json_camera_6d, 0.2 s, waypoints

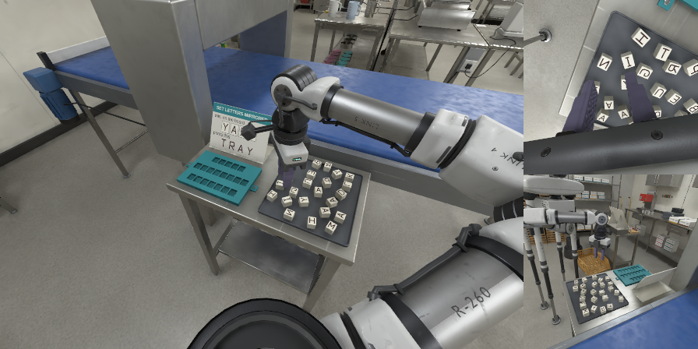R 57 5 546, 0 70 72, -22 -70 68, 33. Base. Head 2 46. Camera 559, 0 -70 -72
{"arm": {"position": [0.057, 0.005, 0.546], "rotation": [-0.976, 0.158, -0.152, -0.219, -0.701, 0.679], "gripper": 0.033}, "base": [0.000, 0.000, 0.000], "head": [0.031, 0.799]}

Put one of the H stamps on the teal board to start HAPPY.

{"arm": {"position": [0.045, 0.021, 0.600], "rotation": [-0.979, -0.149, 0.142, 0.206, -0.709, 0.675], "gripper": 0.033}, "base": [0.000, 0.000, 0.000], "head": [0.031, 0.799]}
